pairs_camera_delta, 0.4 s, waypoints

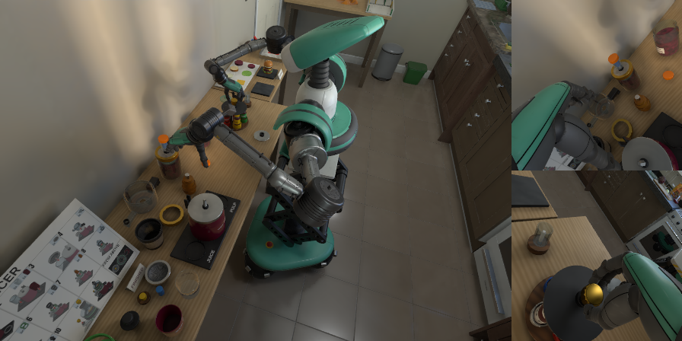R -112 -362 1454, -5 66 75, 98 -12 18, 28, tips 15 25 124, 24 68 125, 7 68 125, -10 40 61, -21 39 55. L -199 -48 885, -6 66 75, 78 49 -38, 96, tips 15 12 123, 21 -106 124, 4 -106 125, -13 -107 122, -28 -104 102. Base. Camera 996, 6 -66 -75

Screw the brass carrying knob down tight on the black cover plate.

R: position x=-1 y=+3 z=+5 rotation rx=-2.5 ry=+32.5 rz=+36.7 grip=-15 thumb thumb_x=+2 thumb_y=+19 thumb_z=-6 index index_x=-2 index_y=-11 index_z=-3 middle middle_x=-1 middle_y=-11 middle_z=-4 ring ring_x=+0 ring_y=+1 ring_z=-4 little little_x=+0 little_y=+0 little_z=-2 | L: position x=-1 y=+0 z=+1 thumb thumb_x=+0 thumb_y=+0 thumb_z=+0 middle middle_x=+0 middle_y=+0 middle_z=+0 | base forward=+0 left=+0 turn_left=+0.0
